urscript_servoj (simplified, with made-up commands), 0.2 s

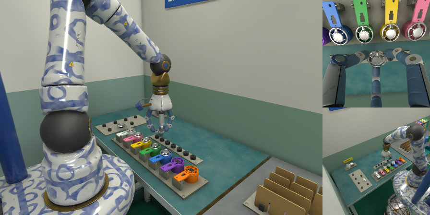R joints -63 16 -59 126 21 47 -66, 398 65 87, 0 2 -100, 56 83 2, 37, tips 0 -25 146, 25 14 146, -23 13 146. Torso joints 457. Base. Camera -41 -468 416, 61 73 -32, 77 -64 -1
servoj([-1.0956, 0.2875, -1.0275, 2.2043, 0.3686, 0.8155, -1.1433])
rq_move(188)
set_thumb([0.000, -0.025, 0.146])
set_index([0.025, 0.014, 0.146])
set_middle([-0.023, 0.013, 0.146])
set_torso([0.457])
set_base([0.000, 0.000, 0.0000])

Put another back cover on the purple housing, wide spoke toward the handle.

servoj([-1.0190, 0.2218, -1.0829, 2.2766, 0.2895, 0.7806, -1.2596])
rq_move(214)
set_thumb([0.000, -0.020, 0.145])
set_index([0.019, 0.011, 0.144])
set_middle([-0.017, 0.010, 0.144])
set_base([0.000, 0.000, 0.0002])
